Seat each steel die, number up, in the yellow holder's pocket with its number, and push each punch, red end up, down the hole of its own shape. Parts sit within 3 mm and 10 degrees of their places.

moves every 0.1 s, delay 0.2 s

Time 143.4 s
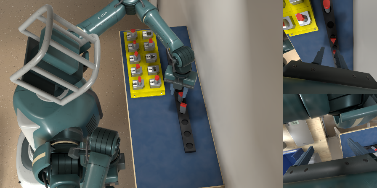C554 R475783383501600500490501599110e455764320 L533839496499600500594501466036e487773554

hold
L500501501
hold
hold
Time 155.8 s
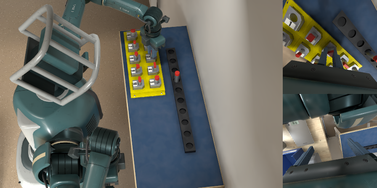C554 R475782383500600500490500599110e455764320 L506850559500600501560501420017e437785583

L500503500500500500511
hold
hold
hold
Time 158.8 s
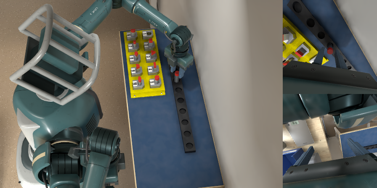C554 R475783383500600500490500599110e455764320 L532848530500600500571500430033e470780571

hold
hold
hold
hold
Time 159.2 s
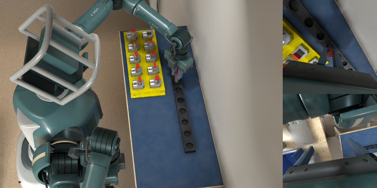C554 R475783383500600500490500599110e455764320 L532850530500600500571500430019e471781571

L500498500
L500490500
L499481502
L496482511
L493486522
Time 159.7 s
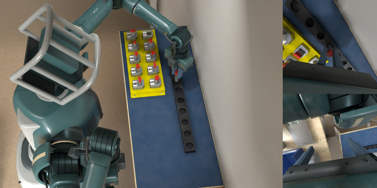C554 R475783383500600500490500599110e455764320 L532846531500600500571500430018e470779571

L489490535
L486491546
L483491553
L482491556e465500513
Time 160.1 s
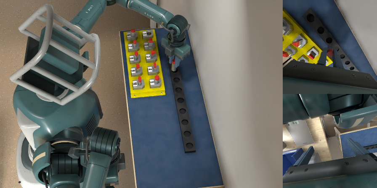C554 R475783383500600500490500599110e455764320 L528842542500600500571500430018e463779575

L482492556
L482492556
L480493555
L477494553
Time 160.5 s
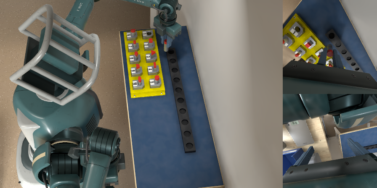C554 R475783383500600500490500599110e455764320 L519838569500600500571500430018e445781582

L475498545
L474502535
L478509522
L483513512
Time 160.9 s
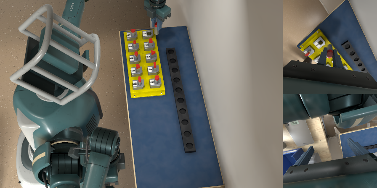C554 R475782383500600500490500599110e455764320 L508837589500600500571500430018e434784584

L490511505500500500500
hold
L500501500
hold
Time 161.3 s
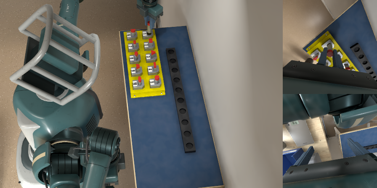C554 R475782383500600500490500599110e455764320 L503841592500600500571500430018e429786584

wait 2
L499503500
L498506500
L498507500
L499506500
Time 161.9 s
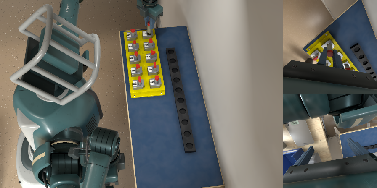C554 R475783383500600500490500599110e455764320 L503842592500600500571500430018e429786584

L500507500
L500509500
L500510500
L500510500
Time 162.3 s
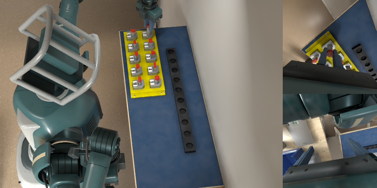C554 R475783383500600500490500599110e455764320 L503845592500600500571500430018e429786584

L500509500
L500507500
L500504500
hold
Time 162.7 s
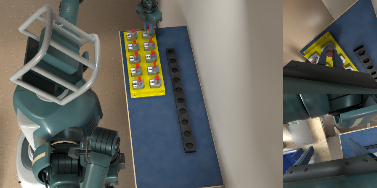C554 R475783383500600500490500599110e455764320 L503850592500600500571500430018e429786584

hold
L500502500500500500511
hold
hold
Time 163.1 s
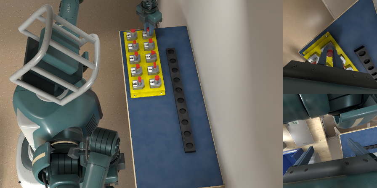C554 R475783383501600500490500599110e455764320 L503850592500600500571500430019e429786584

hold
L500498500
L500489500
L499479500500500500525
L496472499
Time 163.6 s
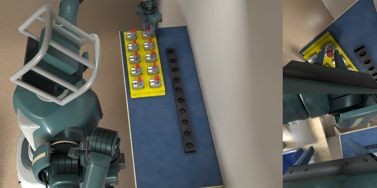C554 R475783383500600500490500599110e455764320 L503850592500600500571500430029e429786584

L492469499500500500540
L483464499500500500537
L475459498500500500540
L472460497500500500540
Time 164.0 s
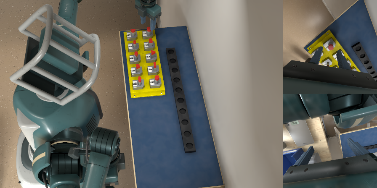C554 R475783383500600500490500599110e455764320 L501839592500600500571500430051e427786584

L473465496500500500540
L478475497500500501532
L483485498e492506498
L491494499e497505498
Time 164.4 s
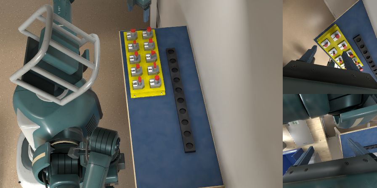C554 R475783383500600500490500599110e455764320 L490823591501600501572500430087e418788583

L497498500
hold
hold
hold
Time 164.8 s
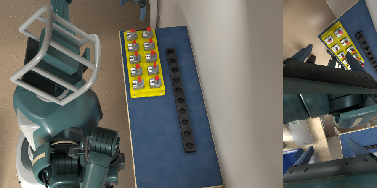C554 R475782383501600500490501599110e455764320 L485819590500600500572500430110e415790583

hold
hold
hold
hold
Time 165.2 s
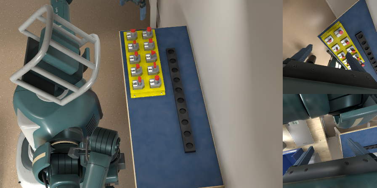C554 R475783383500600500490500599110e455764320 L485819590500600500572500430110e415790583

hold
hold
hold
hold
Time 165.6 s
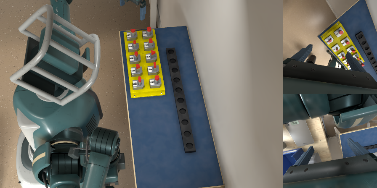C554 R475783383500600500490500599110e455764320 L485819590500600500572500430110e416790583

done
